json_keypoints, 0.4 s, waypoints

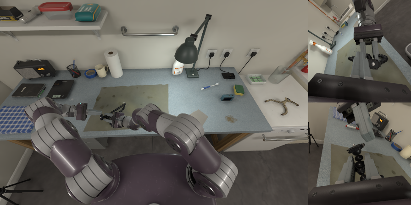R 434 300 109, 38 89 -26, 82 -19 55, 26. L 431 326 168, 8 -94 -32, -60 21 -77, 0. Camera 16 1 844, 58 -2 -81, -3 -100 0
{"right": {"points": [388.4, 193.7, 140.0, 415.0, 304.5, 95.9, 452.6, 295.9, 121.1]}, "left": {"points": [421.7, 439.0, 206.7, 425.4, 328.0, 160.1, 437.4, 323.7, 175.5]}}

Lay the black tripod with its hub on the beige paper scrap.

{"right": {"points": [385.1, 165.7, 158.2, 427.4, 270.5, 116.7, 444.2, 265.9, 127.1]}, "left": {"points": [405.1, 469.0, 230.3, 408.7, 358.0, 183.8, 420.7, 353.7, 199.2]}}
